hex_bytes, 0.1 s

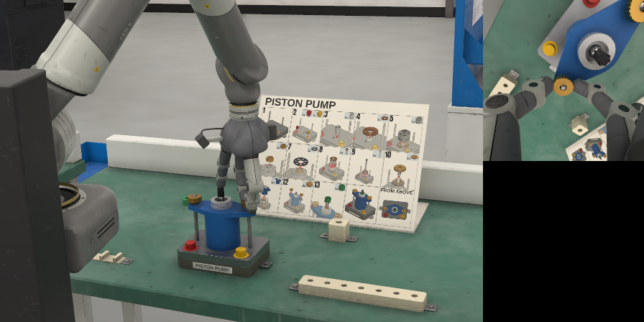R -11 594 1556, 0 100 0, -26 0 97, 24, tips 0 -25 176, 30 111 167, 0 22 178, -30 112 167. Base. Camera 745, -1 31 95, 100 4 0

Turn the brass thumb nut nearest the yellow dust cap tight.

800800800804802AB3EFD8008008008007E08178008008008007E1818800800800
